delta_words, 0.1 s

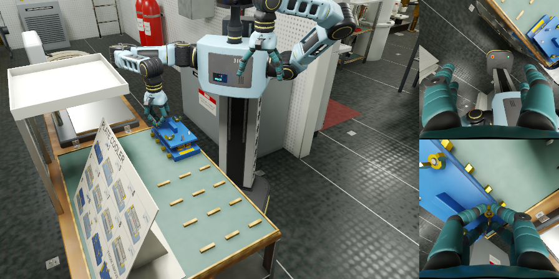R -216 607 1028, 0 100 0, -98 0 21, 3, tips 18 -10 131, 19 9 132, -19 10 131, -19 -8 131. L 161 369 926, 0 100 0, -94 0 33, 112, tips 19 66 131, 19 -66 131, -19 -66 131, -19 66 131. Base. Camera 710, -1 56 83, 100 2 0

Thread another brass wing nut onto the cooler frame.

R up 10 ccw 1 open 1t500499500i500500500m500501500r500500499 L tipaway 0 B500500500
